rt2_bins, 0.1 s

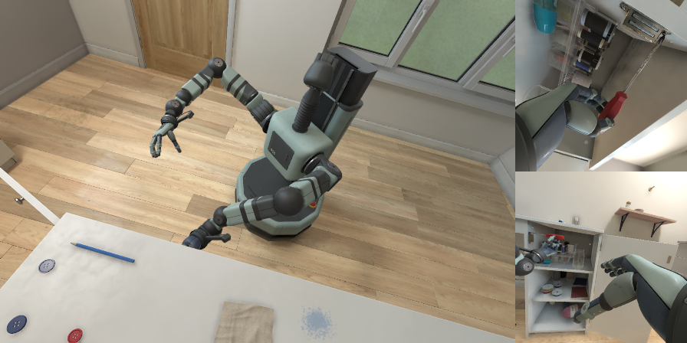R 549 -181 634, 11 79 -60, 88 20 43, 81, tips 13 -10 103, 18 89 104, 3 90 105, -11 90 102. L 698 212 683, 48 1 88, -76 -49 43, 16, tips 11 -25 104, 20 -53 105, 5 -54 105, -8 -32 49. Camera 716 444 1333, -46 -43 -78, -80 57 17

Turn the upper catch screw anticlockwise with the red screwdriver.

0 128 128 128 128 128 128 0 128 128 128 128 128 128 128 128 128 128 128 128 128 127 128 126 131 128 250 128 128 128 128 128 128 128 128 128 128 128 128
